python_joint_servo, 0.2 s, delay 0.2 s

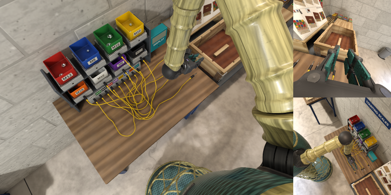R joints 121 17 -5 123 78 69 3, 510 -551 215, -10 -89 -44, -99 11 0, 25. Torso joints 774. Camera 306 33 984, 29 -28 -92, -72 -70 -2
arm.servo_j([2.116, 0.302, -0.085, 2.149, 1.363, 1.206, 0.045])
arm.gripper.move(0.025)
torso.move(0.774)

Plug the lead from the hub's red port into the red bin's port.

arm.servo_j([1.952, 0.308, -0.056, 2.053, 1.341, 1.197, 0.115])
